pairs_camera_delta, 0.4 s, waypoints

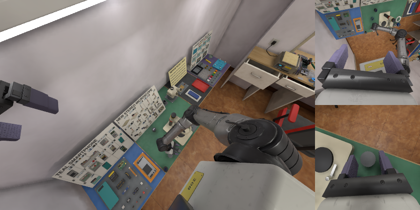R 153 362 855, 71 44 56, -20 87 -44, 56. L -277 30 230, 27 39 88, 82 -57 0, 94. Base. Camera 971, 0 -46 -89

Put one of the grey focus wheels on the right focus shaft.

R: position x=+15 y=+10 z=+13 rotation rx=+0.0 ry=-0.3 rz=-0.4 | L: position x=+0 y=+0 z=+0 | base forward=+0 left=+0 turn_left=+0.0
